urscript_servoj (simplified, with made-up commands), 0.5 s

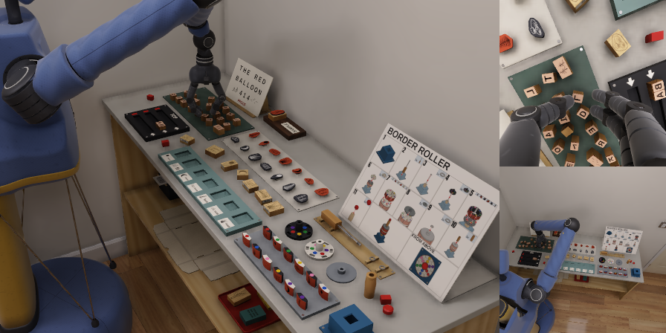R joints 123 12 -119 114 -59 22 23, 637 50 67, -2 -2 -100, -97 25 2, 29, tips 0 -27 177, 15 25 178, -15 24 178. Torso joints 534. Base. Camera 147 -1937 1065, 27 81 -52, 95 -32 0
servoj([2.1427, 0.2105, -2.0849, 1.9853, -1.0217, 0.3867, 0.4086])
rq_move(207)
set_thumb([0.000, -0.027, 0.177])
set_index([0.015, 0.025, 0.178])
set_middle([-0.015, 0.024, 0.178])
set_torso([0.534])
set_base([0.000, 0.000, 0.0000])

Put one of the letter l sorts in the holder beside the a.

servoj([2.1078, 0.2072, -2.1702, 1.7838, -1.0050, 0.4101, 0.2155])
set_thumb([0.000, -0.026, 0.177])
set_middle([-0.015, 0.025, 0.178])
set_base([0.000, 0.000, 0.0001])
